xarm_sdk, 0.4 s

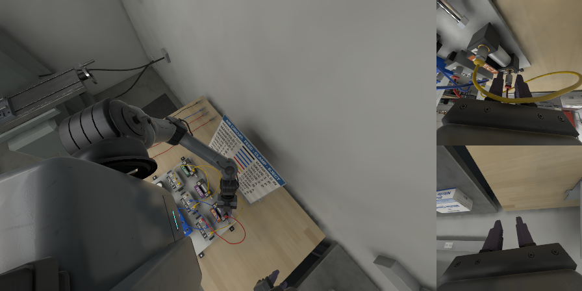R 299 -276 216, 68 1 -73, -18 97 -16, 31. L 205 4 77, -25 -56 -79, 90 -44 3, 26. Base. Head 68 69. Camera 181 52 964, 14 34 -93, 93 -37 0
right.set_servo_cartesian([299.1, -276.4, 215.6, -167.9, 41.7, -161.4])
right.set_gripper_position(277)
left.set_servo_cartesian([205.2, 4.2, 76.8, 178.0, 37.8, 62.5])
left.set_gripper_position(239)
base.move(0.0, 0.0, 0.0)
head.move(68.0, 68.8)

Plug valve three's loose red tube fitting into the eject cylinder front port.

right.set_servo_cartesian([299.2, -276.4, 215.7, -167.9, 41.7, -161.4])
left.set_servo_cartesian([205.5, 3.4, 81.5, 178.8, 33.9, 63.0])
base.move(0.0, 0.2, 0.0)
head.move(67.9, 68.8)
